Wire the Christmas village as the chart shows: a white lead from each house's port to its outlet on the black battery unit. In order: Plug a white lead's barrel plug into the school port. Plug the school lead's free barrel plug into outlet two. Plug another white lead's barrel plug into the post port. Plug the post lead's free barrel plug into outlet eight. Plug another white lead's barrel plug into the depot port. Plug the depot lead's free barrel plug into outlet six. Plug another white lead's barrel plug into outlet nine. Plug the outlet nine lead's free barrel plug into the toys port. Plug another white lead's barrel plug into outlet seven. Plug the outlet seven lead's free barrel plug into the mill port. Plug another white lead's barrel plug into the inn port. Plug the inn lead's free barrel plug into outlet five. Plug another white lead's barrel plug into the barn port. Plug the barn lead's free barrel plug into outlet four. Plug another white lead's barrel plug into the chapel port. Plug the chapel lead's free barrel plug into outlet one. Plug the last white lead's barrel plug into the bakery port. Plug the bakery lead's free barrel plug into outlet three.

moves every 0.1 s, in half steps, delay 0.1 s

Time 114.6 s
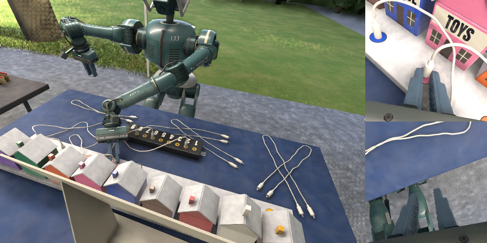C538 R397608472508598516410500544024e355568527 L448642363520556419403500476011e501584435

hold
hold
L500506500503500499510
L500504500503500499505
hold
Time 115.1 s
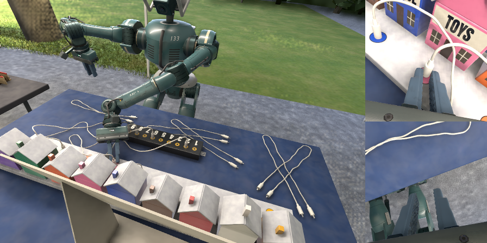C538 R397609472508598516410500544024e355568527 L447642363520556419403500476017e501584436

L503502499
L503496497
L505488493
hold
L501496498
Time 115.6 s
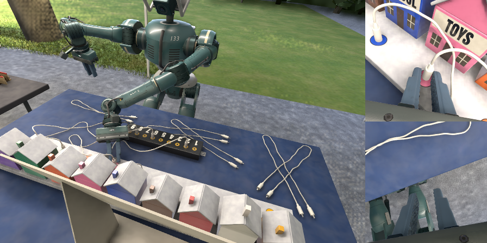C538 R397608471508598516410500544024e355568527 L448641363520556420403500476016e502583435

hold
L500500500500500500484
hold
hold
hold
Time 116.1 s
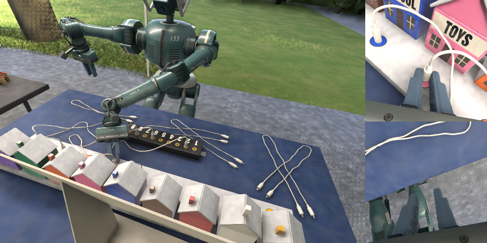C538 R397608471508598516410500544024e355568527 L448641363520556420403500476011e502583435

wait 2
L502504501502500501500
L501508503
L501514503504500500500
L501520503
L502524505506498501500
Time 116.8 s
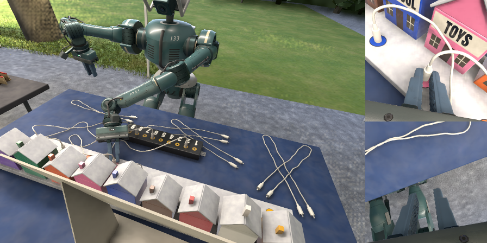C538 R397608472508598516410500544024e355568527 L448641363519557420403499476011e502583435

L502528505
L502528505
L502522505
hold
hold
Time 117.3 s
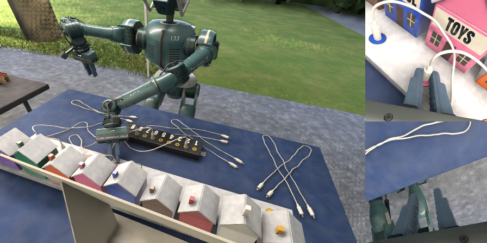C538 R397608472508598516410500544024e355568527 L448642363520556420403499476011e501584435

L501516503504500500500
L501508503
L502502501503500499500
L501498498501500498500e497490503
L501496498e497492503
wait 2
